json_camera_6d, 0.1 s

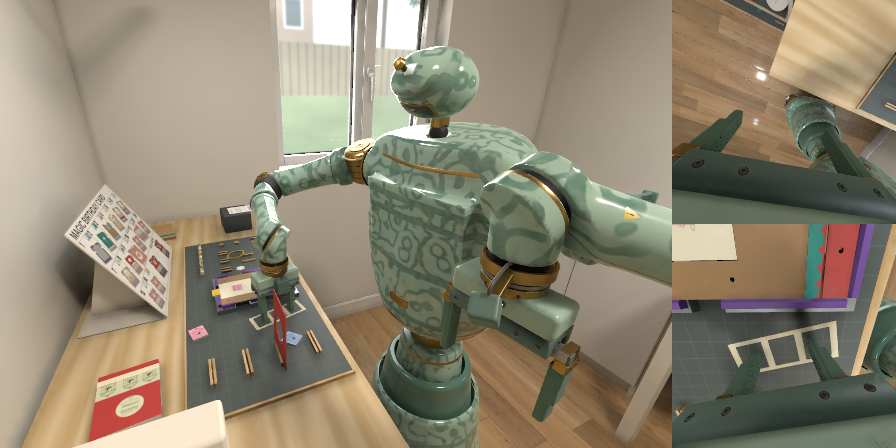R -151 225 839, -1 92 38, 81 -22 55, 64. L 183 171 384, 0 92 39, -55 -33 76, 110. Base. Camera 555, 1 -92 -39
{"right": {"position": [-0.151, 0.225, 0.839], "rotation": [-0.590, -0.315, 0.743, 0.807, -0.221, 0.547], "gripper": 0.064}, "left": {"position": [0.183, 0.171, 0.384], "rotation": [-0.832, 0.215, -0.511, -0.555, -0.330, 0.764], "gripper": 0.110}, "base": [0.000, 0.000, 0.000]}

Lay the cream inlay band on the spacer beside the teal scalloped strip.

{"right": {"position": [-0.151, 0.226, 0.840], "rotation": [-0.591, -0.314, 0.743, 0.807, -0.221, 0.548], "gripper": 0.061}, "left": {"position": [0.183, 0.171, 0.384], "rotation": [-0.832, 0.216, -0.511, -0.555, -0.330, 0.764], "gripper": 0.110}, "base": [0.000, 0.000, 0.000]}
